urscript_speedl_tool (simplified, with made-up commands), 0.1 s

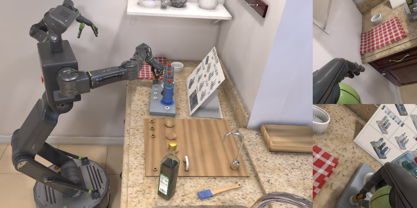R 69 949 1690, 0 100 4, 100 0 3, 0, tips 15 35 124, 16 55 126, 6 45 62, -10 43 56, -22 42 51. L -404 772 1866, 1 100 -1, -92 0 -40, 96, tips 15 12 123, 21 -106 124, 4 -106 125, -13 -107 122, -28 -104 102. Base. Camera 1022, 4 57 82, 100 -7 0

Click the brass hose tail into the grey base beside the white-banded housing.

right: speedl(in_tool([0.002, -0.004, 0.021, 0.00, 0.00, 0.00]), a=5)
right: rq_move(255)
right: set_thumb([0.000, 0.000, 0.000])
right: set_index([0.000, 0.000, 0.000])
right: set_middle([0.000, 0.000, 0.000])
right: set_ring([0.000, 0.000, 0.000])
right: set_little([0.000, 0.000, 0.000])
left: speedl(in_tool([0.000, 0.000, 0.000, 0.00, 0.00, 0.00]), a=5)
left: rq_move(0)
left: set_thumb([0.000, 0.000, 0.000])
left: set_index([0.000, 0.000, 0.000])
left: set_middle([0.000, 0.000, 0.000])
left: set_ring([0.000, 0.000, 0.000])
left: set_little([0.000, 0.000, 0.000])
set_base([0.000, 0.000, 0.00])
